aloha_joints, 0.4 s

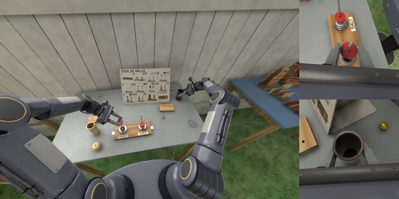R joints 32 59 5 43 25 71 79, 653 -386 75, 35 61 -71, 87 -50 0, 51. L joints 4 28 -5 104 27 65 53, 408 126 140, -18 -68 -71, -97 26 0, 38. Torso joints 523. Base. Camera 52 -13 697, 67 -10 -73, -15 -99 0
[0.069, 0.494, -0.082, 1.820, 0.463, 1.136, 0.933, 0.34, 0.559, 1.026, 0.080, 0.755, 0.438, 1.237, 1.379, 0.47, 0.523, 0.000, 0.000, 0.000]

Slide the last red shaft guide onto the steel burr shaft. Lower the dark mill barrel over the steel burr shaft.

[0.117, 0.612, -0.079, 1.842, 0.487, 1.021, 0.826, 0.25, 0.559, 1.025, 0.080, 0.757, 0.438, 1.235, 1.378, 0.38, 0.523, 0.000, 0.000, 0.000]
